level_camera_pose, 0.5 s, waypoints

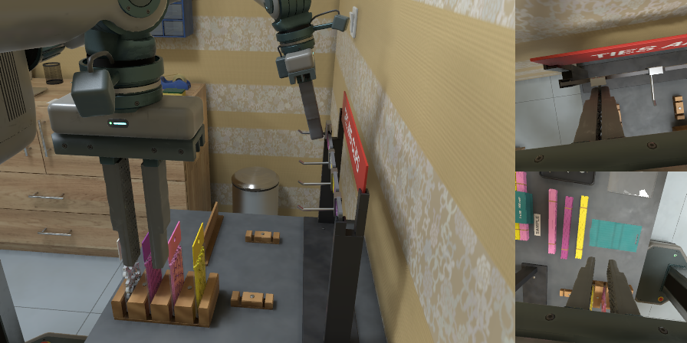R -116 272 378, 0 100 0, -99 0 11, 20. L 119 293 813, 26 97 -2, -11 0 -99, 3. Base. Camera 540, 0 42 91, 100 -1 0
R471568344500600500401500511020 L530573453526597498489500401003 B500500500

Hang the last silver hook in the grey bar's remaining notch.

L531575453526597497490500400000
